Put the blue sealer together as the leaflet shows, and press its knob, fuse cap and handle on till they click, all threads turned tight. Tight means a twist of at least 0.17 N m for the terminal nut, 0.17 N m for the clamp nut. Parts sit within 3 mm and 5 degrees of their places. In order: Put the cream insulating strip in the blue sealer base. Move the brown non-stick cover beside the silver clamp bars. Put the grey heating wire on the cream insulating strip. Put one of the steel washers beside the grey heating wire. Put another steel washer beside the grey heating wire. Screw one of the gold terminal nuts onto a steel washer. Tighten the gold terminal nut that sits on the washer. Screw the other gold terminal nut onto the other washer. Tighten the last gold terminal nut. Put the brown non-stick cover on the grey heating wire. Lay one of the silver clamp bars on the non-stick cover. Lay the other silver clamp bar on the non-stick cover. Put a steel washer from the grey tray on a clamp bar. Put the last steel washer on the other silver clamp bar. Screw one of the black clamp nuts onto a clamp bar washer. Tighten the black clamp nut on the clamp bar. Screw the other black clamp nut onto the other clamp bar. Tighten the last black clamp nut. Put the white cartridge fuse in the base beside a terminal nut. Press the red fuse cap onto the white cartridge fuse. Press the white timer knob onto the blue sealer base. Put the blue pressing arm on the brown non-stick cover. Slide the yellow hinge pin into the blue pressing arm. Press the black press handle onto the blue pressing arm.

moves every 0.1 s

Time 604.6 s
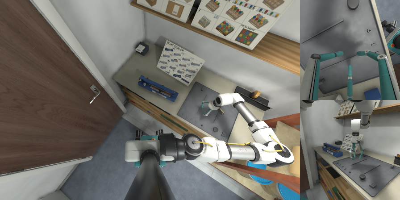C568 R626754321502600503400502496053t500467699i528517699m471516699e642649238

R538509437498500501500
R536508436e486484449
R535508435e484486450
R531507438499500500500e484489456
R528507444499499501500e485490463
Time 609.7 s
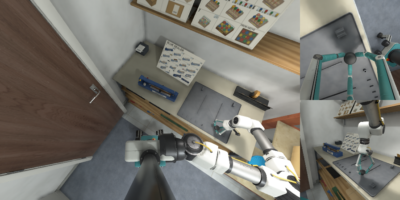C568 R646760287500600500400500495037t500475698i522513699m478513699e634640212

R470479553499499500500e515511536
R466476558e516514542
R464475560500498500500e515516545
R461475558e513516546
R459475557e510516550
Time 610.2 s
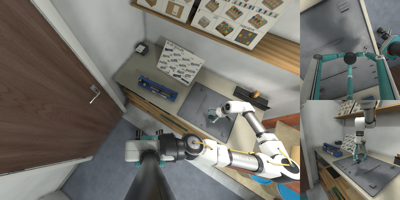C568 R632752311500600499400500494037t500475698i522513699m478513699e640647228

R456475555500499500500
R454475552500499500500
R451473550500498500500
R450473548i481487493m519490494
R447474545
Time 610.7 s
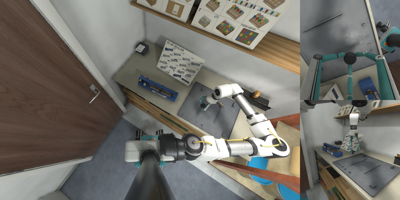C568 R613740333500600499400500492037t500475698i522513699m478513699e642652251

R445474543500499500500e495511559
R443474540
R442474537500498500500
R440475534
R438475532i480489493m518488494
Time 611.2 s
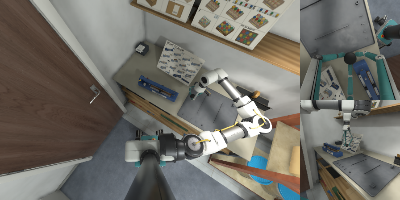C568 R589730351500600499401500490037t500475698i522512699m479513699e638657278

R436474530501499500500
R436475527e474499554
R440477523501499500500e472497550
R446480520500499500500e473496544
R459488514
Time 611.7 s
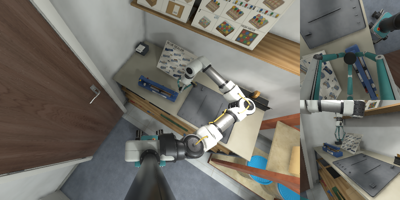C568 R564721363500600499401500488037t500475698i522513699m478513699e627658302

R472496509
R485502504
R493503501
hold
hold
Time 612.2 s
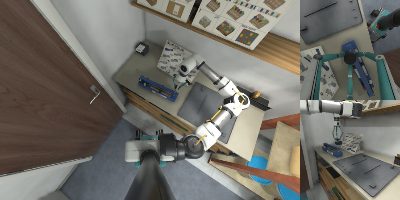C568 R557720365500600499401500488037t500475698i522513699m478513699e623658308

R499500499
hold
hold
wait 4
R499498497
hold
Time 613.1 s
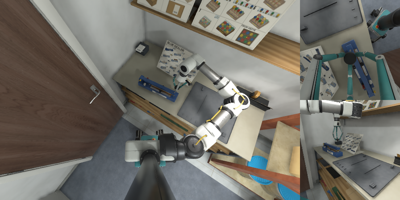C568 R557720365500600499401500488037t500475698i522513699m478513699e623658307

hold
hold
hold
R498511498t500522493i471483489m528484489
R498523497t500525492i467482487m531482487
R498534497i467481486m532481487
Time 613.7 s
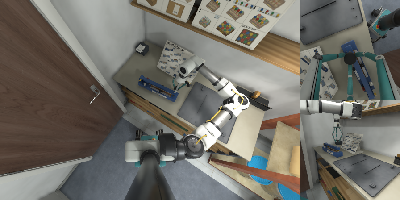C568 R557725364500600499401500488036t500476698i521513699m478513699e623659307

R499536497501499499500
R499531497m532481486
R499523498
R498514499
R499509499
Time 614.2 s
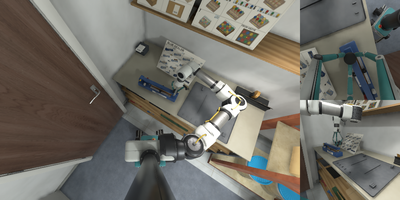C568 R557737364501600500401500487036t500476698i521512699m478513699e623664306

R499507499
R499507499
R499508499
R499508498
R499508498
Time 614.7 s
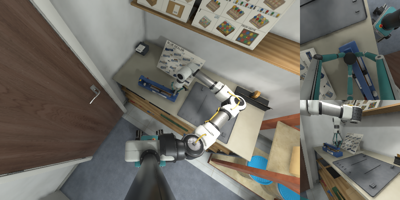C568 R557740364500600500401500487036t500476698i521512698m478513698e623665306

R499508498
R499511498
R499513499
hold
hold
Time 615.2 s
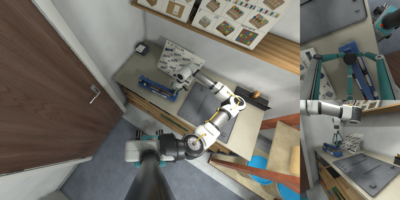C568 R557741366500600501401500487036t500475698i521511698m478512698e623666307

R499512498499500500500
hold
hold
hold
hold
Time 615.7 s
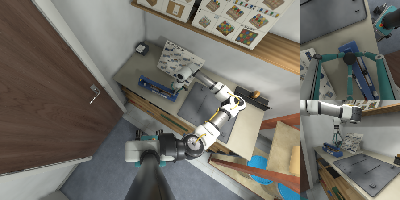C568 R557741366500600500401500488037t500475698i521511698m478512698e623666308

R500505498
R500499498
R499494498
R499489498
R499489497
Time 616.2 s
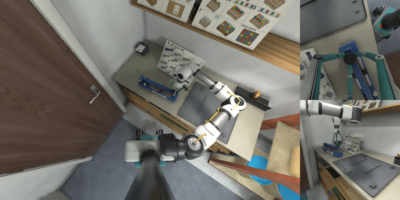C568 R557739364500600499401500487036t500475698i521512698m478512698e623665306

hold
R499495498
hold
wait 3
R499501499
R499504500
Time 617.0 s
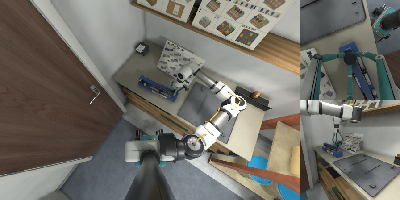C568 R557738364500600500401500487036t500476698i521512698m478513698e623665306

R499505500
R499504500
hold
hold
hold
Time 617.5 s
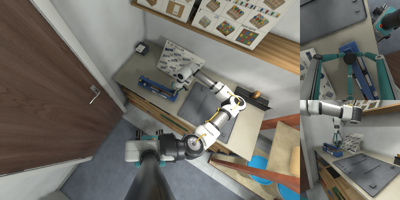C568 R557740364500600500401500487037t500475698i521512698m478513698e623665306

Rt500519494i475486491m525486491
Rt500506499i491495498m509495498
Rt500499500i501500500m499500500
Rt500499500i501500500m499500500
Rt500499500i501501500m499501500
hold
R499497499
R499489498
R499479499e502490499
R499463499
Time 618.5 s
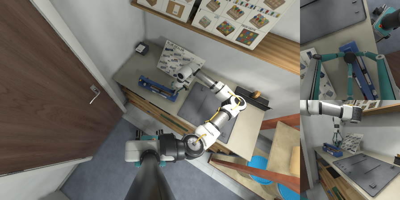C568 R557737364500600500401500487042t500473699i524513699m476514699e623664306

R499454499t500499500i501501500m499500500
R499463499i502501500m498501500
R499480498t500498501m498501501
hold
R499498499i501501501
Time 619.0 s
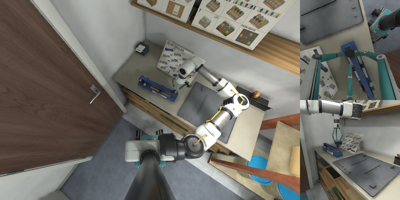C568 R557725364500600500401500487046t500471699i525514699m474515699e623660307

hold
hold
hold
hold
hold
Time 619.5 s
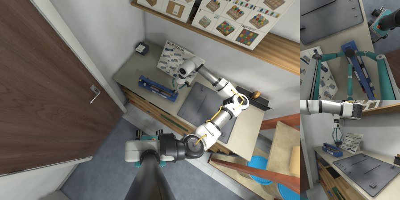C568 R557725364500600500401500487047t500470700i526515700m474515700e623660307

hold
hold
hold
hold
hold
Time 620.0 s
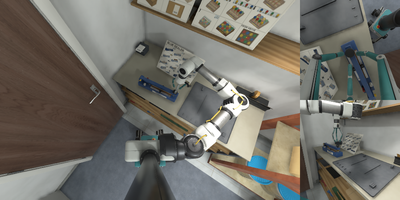C568 R557725364500600500401500487047t500470700i526515700m474515700e623660307

done
